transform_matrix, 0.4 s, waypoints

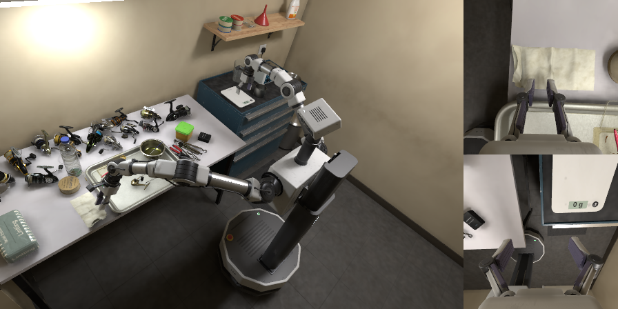R 680 -248 1000, 0 0 -100, 0 -100 0, 96. L 539 796 794, -1 47 -88, 100 2 0, 23. Camera -225 1028 1940, 40 -60 -70, -69 -70 21
right matrix: 1.000 -0.001 -0.002 0.680 -0.001 -1.000 -0.003 -0.248 -0.002 0.003 -1.000 1.000; gripper: 0.096
left matrix: -0.017 1.000 -0.008 0.539 0.883 0.019 0.469 0.796 0.469 0.001 -0.883 0.794; gripper: 0.023

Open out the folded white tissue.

right matrix: 1.000 -0.001 -0.003 0.680 -0.001 -1.000 -0.003 -0.247 -0.003 0.003 -1.000 1.000
left matrix: -0.016 1.000 -0.009 0.546 0.883 0.019 0.469 0.794 0.469 0.000 -0.883 0.768
